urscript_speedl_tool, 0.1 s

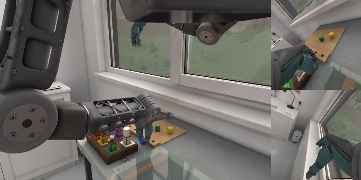R 6 11 1035, 0 100 0, -27 0 96, 96, tips 15 -12 123, 21 106 124, 4 106 125, -13 107 122. L 32 398 627, 0 100 0, 10 0 -99, 0, tips 16 -46 118, 22 -50 120, 1 -58 120, -10 -40 63. Camera 432, -1 27 96, 100 3 0

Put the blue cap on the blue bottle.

speedl(in_tool([0.000, 0.000, 0.000, 0.00, 0.00, 0.00]), a=5) # right
rq_move(0) # right
set_thumb([0.000, 0.000, 0.000]) # right
set_index([0.000, 0.000, 0.000]) # right
set_middle([0.000, 0.000, 0.000]) # right
set_ring([0.000, 0.000, 0.000]) # right
speedl(in_tool([-0.029, -0.029, -0.139, 0.00, 0.00, -0.37]), a=5) # left
rq_move(255) # left
set_thumb([-0.008, 0.024, 0.025]) # left
set_index([0.000, 0.000, 0.000]) # left
set_middle([-0.002, -0.001, 0.011]) # left
set_ring([0.000, 0.000, 0.000]) # left
